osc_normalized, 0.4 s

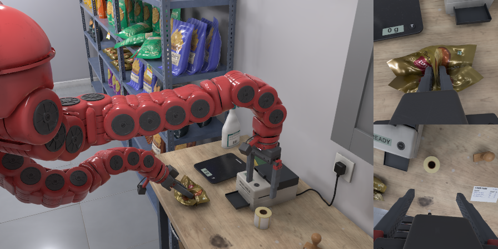R 678 -220 177, 0 0 -100, 0 -100 0, 80. L 602 34 23, 66 -13 -74, -20 -98 0, 13. Camera 57 -764 777, 50 74 -45, 82 -57 -1

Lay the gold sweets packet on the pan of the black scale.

[0.002, 0.000, -0.001, 0.000, 0.000, 0.000, -1.00, 0.054, 0.013, 0.271, 0.002, 0.004, 0.016, 0.80]
